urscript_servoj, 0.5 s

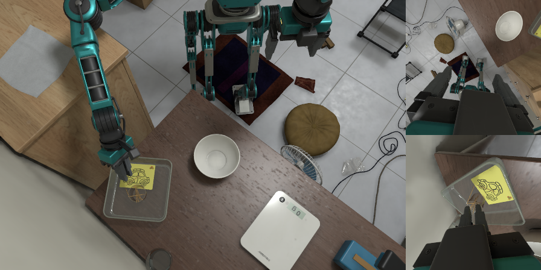R joints 81 54 -100 66 -94 42 -42, 629 -413 102, 52 3 -86, -73 55 -42, 12. L joints 132 17 -109 82 -50 92 -121, 438 51 408, 0 0 -100, 0 -100 0, 94. Torso joints 191. Camera 850 -195 1024, -33 3 -94, 9 100 0
servoj([1.4221, 0.9400, -1.7411, 1.1488, -1.6441, 0.7334, -0.7277]) # right
rq_move(222) # right
servoj([2.3072, 0.2926, -1.8967, 1.4309, -0.8707, 1.6059, -2.1080]) # left
rq_move(0) # left
set_torso([0.191])

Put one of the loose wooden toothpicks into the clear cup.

servoj([1.2902, 0.8827, -1.6231, 0.8952, -1.3552, 0.7304, -0.5740]) # right
